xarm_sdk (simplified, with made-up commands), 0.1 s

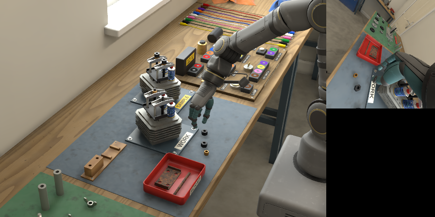R 400 30 102, 0 0 -100, 36 93 0, 12, tips 12 22 105, 13 57 106, 6 36 61. Base. Camera 9 1082 887, 36 -75 -55, -90 -44 2
arm.set_servo_cartesian([399.7, 30.2, 101.9, 180.0, 0.2, 158.6])
arm.set_gripper_position(127)
arm.move_thumb(12.5, 21.9, 104.5)
arm.move_index(12.5, 57.2, 105.6)
arm.move_middle(5.5, 35.8, 61.4)
base.move(0.0, 0.0, 0.0)

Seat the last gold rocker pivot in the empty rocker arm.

arm.set_servo_cartesian([373.8, 35.2, 54.2, 180.2, -0.1, 161.0])
arm.set_gripper_position(130)
arm.move_thumb(12.6, 22.1, 104.5)
arm.move_index(12.3, 56.2, 105.6)
arm.move_middle(5.5, 35.8, 61.6)
base.move(0.0, -0.1, 0.0)
